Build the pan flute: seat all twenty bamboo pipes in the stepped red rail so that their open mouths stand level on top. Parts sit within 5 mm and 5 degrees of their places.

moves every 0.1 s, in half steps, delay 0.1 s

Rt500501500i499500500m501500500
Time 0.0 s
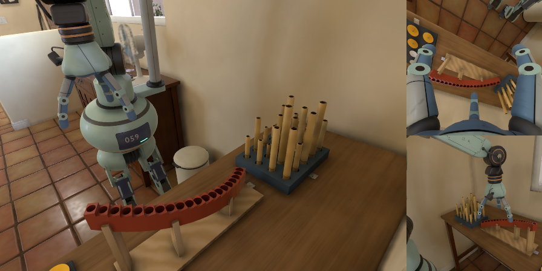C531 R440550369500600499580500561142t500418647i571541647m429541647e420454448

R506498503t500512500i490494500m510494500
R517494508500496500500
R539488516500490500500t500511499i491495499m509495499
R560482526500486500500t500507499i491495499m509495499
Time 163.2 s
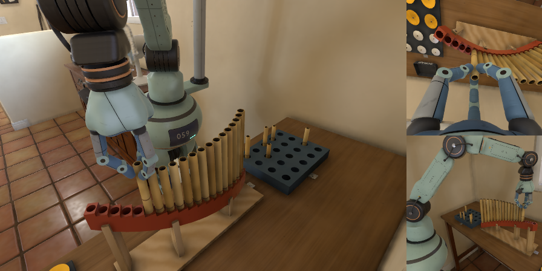C531 R469558325502600499593499536009t500490646i510507646m487507646e468475409

R498516502500500498500t499509495
R498524502t499509495m517491490
R498528500t499508495i488494493m517492490
R500526500t499508496
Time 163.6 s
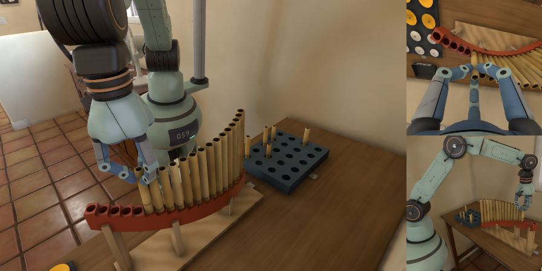C531 R469562325503600499593498536009t500490646i510507646m487507646e468476409

R500522500t498509496
Rt498511494i485493491m521489487
Rt498512494i484493491
R500504500t498511494m520490488
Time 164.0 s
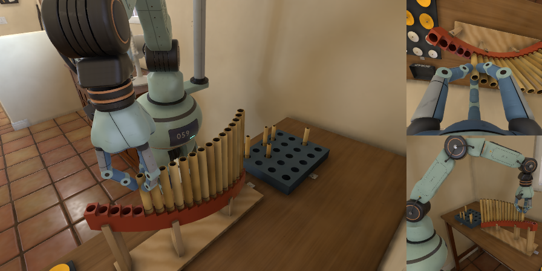C531 R469565325503600499593498536009t500489646i511506646m487507646e468476408

Rt498511494
Rt499509496i488495494m515492492
Rt500503499i496498498m505497498
R500502500t500499500i501500500m499500500
R500500500t500497500i503502500m498502500
R500496500t500495500i504503500m496502500
R500484498t500487500i510506500m491506500
R500472500t500489500m492504500
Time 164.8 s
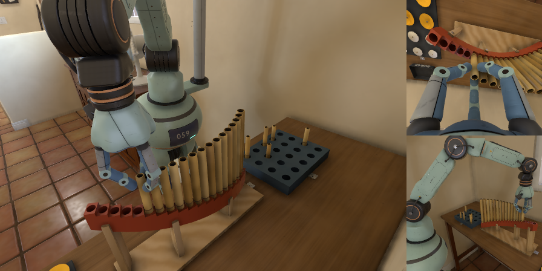C531 R469565325503600499593498536017t500485646i514508646m484509646e468476408

R499462506i506503500m496502500
R502456516
R509462535
R518474558
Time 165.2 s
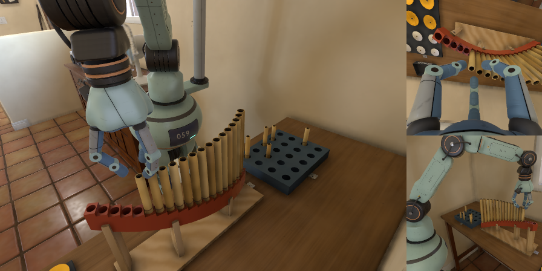C531 R469556327503600499593498536033t500475646i521512646m478512646e468474411

R528490579
R537504594
R542516599500502500500
R545524597
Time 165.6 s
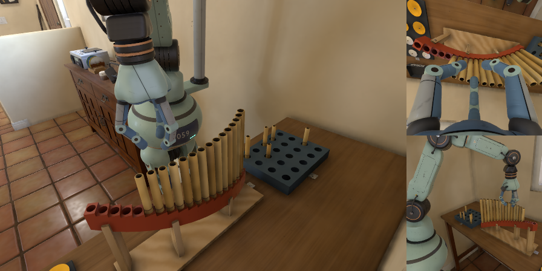C531 R477556348503600498594498535033t500475646i521512646m478512646e471462429

R547530595502502500500
R547530593
R547532593
R547532595502502502500
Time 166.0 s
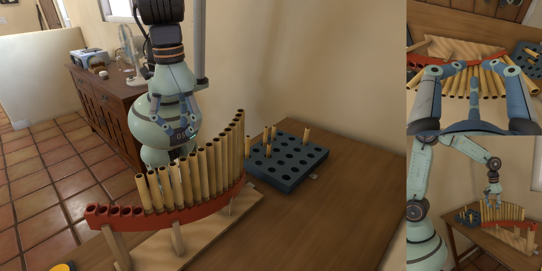C531 R487563368502600499594498534033t500475646i521512646m478512646e473456443

R547532593
R549532593
R549532591
R554534588502502500500
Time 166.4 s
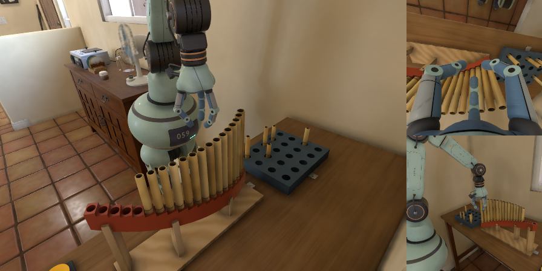C531 R498570389501600499594500533033t500475646i521512646m478512646e473453453

R562534581
R569534569
R581536552502502500500
R591538535
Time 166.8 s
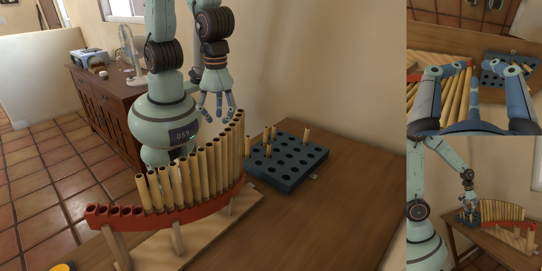C531 R513578404500600499595500532033t500475646i521512646m478512646e477454454

R589538519
R580540508
R562540500
R540538498
